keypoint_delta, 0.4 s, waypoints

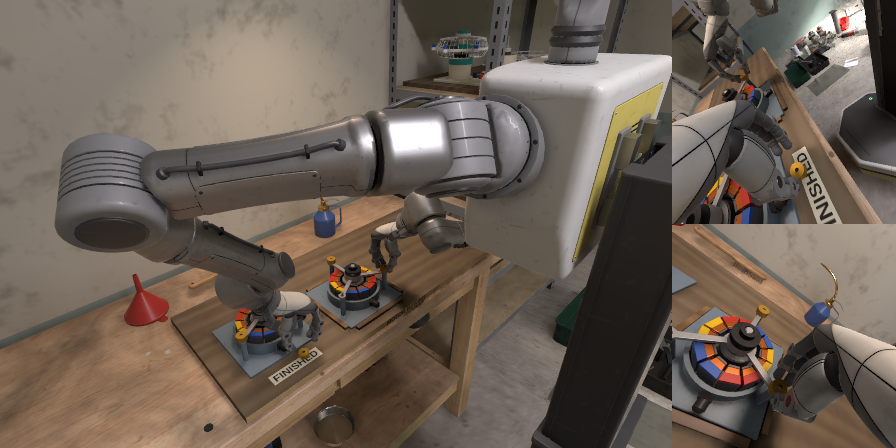R 105 603 887, 0 100 0, -58 0 81, 17, tips 16 33 134, 26 67 135, 7 67 135, -11 46 60. L -103 641 657, 0 100 1, -74 1 -67, 39, tips 14 -23 134, 25 -78 135, 7 -78 136, -11 -43 71. Base. Camera 709, -2 47 88, 100 4 0

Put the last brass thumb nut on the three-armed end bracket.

R499500501516501513483501486t500498499i500501499m500501500r500499501 L500500501495500495503501500t500501500i500500500m500500500r500500500 B500500500
